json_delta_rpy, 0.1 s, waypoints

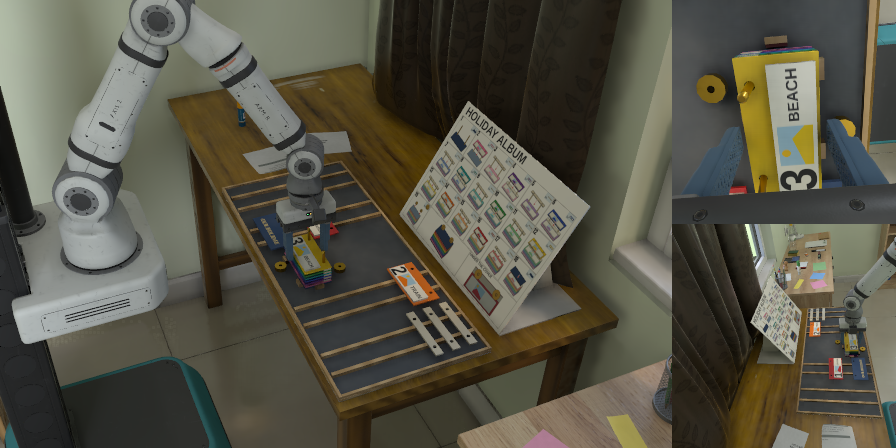R 445 -171 59, 0 0 -100, -100 1 0, 65. Camera -32 -1389 1112, 32 73 -60, 92 -40 1

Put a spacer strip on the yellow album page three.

{"arm": {"position": {"x": 0.1, "y": 0.0, "z": 6.8}, "rotation": {"roll": 0.3, "pitch": 0.2, "yaw": -0.6}}}
